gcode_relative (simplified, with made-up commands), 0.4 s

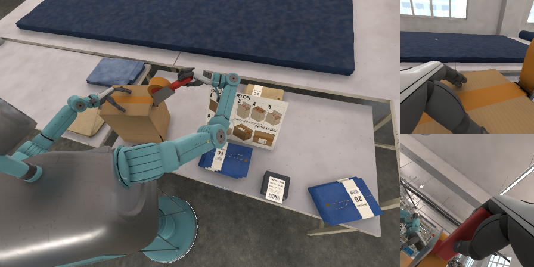R 453 -375 1210, 28 89 -37, 10 35 93, 17, tips 15 28 125, 19 60 124, 4 61 124. L 538 -64 1079, -16 -70 -70, -95 29 -8, 96, tips 16 11 122, 21 -106 124, 4 -108 125. Base. Camera -200 -403 1850, 50 0 -87, -19 -98 -11

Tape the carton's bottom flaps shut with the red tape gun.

T1 G91 G1 X1.2 Y2.2 Z-2.0 A5.7 B-1.8 C0.0 S2.6
T1 M100 (index) -0.1 1.2 0.6
T1 M100 (middle) -0.2 1.3 0.3
T2 G91 G1 X-0.2 Y0.0 Z-0.4 A0.0 B0.0 C0.0 S86.6
T2 M100 (thumb) 1.0 -0.3 -0.1
T2 M100 (middle) 0.2 1.2 0.1
